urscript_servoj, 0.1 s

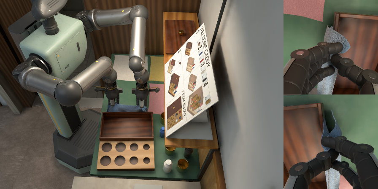R joints 112 16 -107 122 -69 13 79, 389 -28 941, -1 1 -100, -44 90 2, 0, tips 0 3 141, 23 -5 139, 0 21 146, -23 2 145. L joints 112 12 -116 93 -67 20 -73, 535 40 940, 0 0 -100, 45 -89 0, 0, tips 0 9 141, 23 8 139, 0 -5 149, -23 1 142. Torso joints 706. Base. Camera 908 -696 2065, -28 55 -78, 89 45 0
servoj([1.9555, 0.2832, -1.8721, 2.1334, -1.2007, 0.2183, 1.3835]) # right
rq_move(254) # right
set_thumb([0.000, 0.003, 0.141]) # right
set_index([0.023, -0.005, 0.139]) # right
set_middle([0.000, 0.021, 0.146]) # right
set_ring([-0.023, 0.002, 0.145]) # right
servoj([1.9571, 0.2065, -2.0313, 1.6274, -1.1723, 0.3574, -1.2678]) # left
rq_move(255) # left
set_thumb([0.000, 0.009, 0.141]) # left
set_index([0.023, 0.008, 0.139]) # left
set_middle([0.000, -0.005, 0.149]) # left
set_ring([-0.023, 0.001, 0.142]) # left
set_torso([0.706])
set_base([0.000, 0.000, 0.0000])

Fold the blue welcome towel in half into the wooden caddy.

servoj([1.9536, 0.3259, -1.8897, 2.1431, -1.2033, 0.2100, 1.3456]) # right
rq_move(255) # right
set_thumb([0.000, 0.026, 0.123]) # right
set_middle([0.000, 0.001, 0.139]) # right
set_ring([-0.023, -0.012, 0.137]) # right
servoj([1.9416, 0.1598, -2.0322, 1.5667, -1.1707, 0.3643, -1.2734]) # left
set_thumb([0.000, -0.013, 0.128]) # left
set_index([0.023, 0.009, 0.138]) # left
set_middle([0.000, 0.018, 0.136]) # left
set_ring([-0.023, 0.008, 0.138]) # left
set_base([0.000, 0.000, 0.0002])
